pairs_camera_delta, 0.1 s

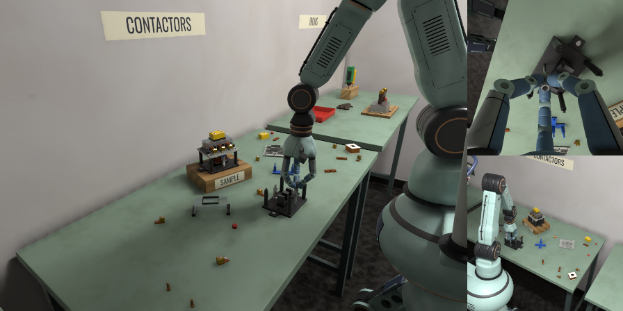R 184 80 856, 1 93 37, -80 -21 56, 7, tips 0 -11 146, 10 6 146, -10 5 146. Base. Camera 512, -3 -91 -41

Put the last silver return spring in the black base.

position x=+0 y=+5 z=+2 rotation rx=-0.1 ry=-0.1 rz=+0.0 grip=-7 thumb thumb_x=+0 thumb_y=+9 thumb_z=-5 index index_x=-12 index_y=-5 index_z=-7 middle middle_x=+14 middle_y=-8 middle_z=-9 | base forward=+0 left=+0 turn_left=+0.0
